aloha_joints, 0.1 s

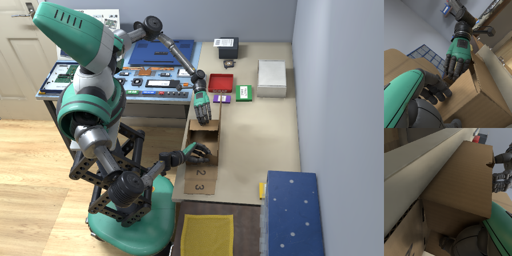R joints 68 56 -115 117 -42 -35 39, 449 -100 837, 87 -7 -48, 6 100 -2, 0, tips 15 41 123, 22 54 126, 3 52 125, -13 50 122, -28 49 109. L joints 83 57 -116 95 -1 38 48, 435 99 876, 19 -52 -83, 7 85 -52, 40, tips 16 -24 123, 20 -79 125, 4 -79 124, -12 -80 122, -28 -82 109. Torso joints 301. Base. Camera 505 -1159 2170, -7 68 -73, 100 1 -9
[1.452, 0.997, -2.027, 1.666, -0.013, 0.665, 0.842, 0.42, 0.016, -0.024, 0.123, 0.020, -0.079, 0.125, 0.004, -0.079, 0.124, -0.012, -0.080, 0.122, -0.028, -0.082, 0.109, 1.194, 0.981, -2.008, 2.048, -0.729, -0.618, 0.677, 0.00, 0.015, 0.041, 0.123, 0.022, 0.054, 0.126, 0.003, 0.052, 0.125, -0.013, 0.050, 0.122, -0.028, 0.049, 0.109, 0.301, 0.000, 0.000, 0.000]

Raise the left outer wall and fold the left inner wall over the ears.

[1.538, 0.993, -2.095, 1.763, -0.119, 0.467, 0.888, 0.38, 0.015, -0.024, 0.123, 0.021, -0.076, 0.124, 0.004, -0.073, 0.124, -0.012, -0.073, 0.122, -0.028, -0.075, 0.109, 1.170, 0.975, -2.002, 2.031, -0.783, -0.628, 0.697, 0.00, 0.016, 0.071, 0.108, 0.019, 0.034, 0.117, 0.004, 0.044, 0.120, -0.013, 0.048, 0.121, -0.028, 0.050, 0.109, 0.301, 0.000, 0.000, 0.000]
